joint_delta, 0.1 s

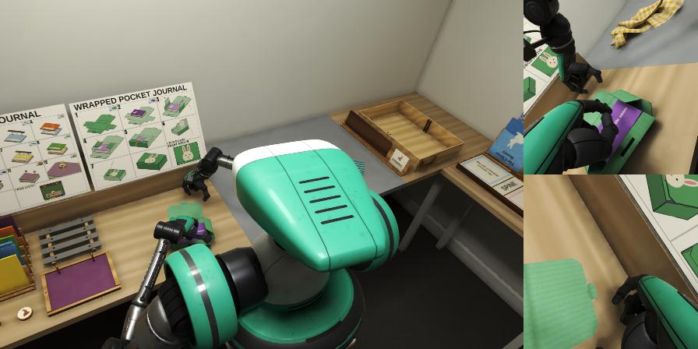R joints 70 9 -68 50 55 -62 10, 629 -25 24, -19 -10 -98, 86 45 -22, 41, tips 15 8 117, 15 85 118, 6 44 74, -10 41 66, -21 39 60. L joints 13 34 -28 124 30 -67 7, 431 87 52, 8 -5 -100, -80 59 -9, 0, tips 33 -78 94, 29 -110 121, 5 -40 64, -10 -38 59, -22 -38 54. Torso joints 258. Base. Camera -315 336 1066, 61 -42 -67, -49 -87 10

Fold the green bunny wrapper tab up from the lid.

R499501500501499501501499t500500500i500500500m500500501l501500500 L482498490484481527499500t500500500i500500500m500500500r500500500l500500500 B500500500
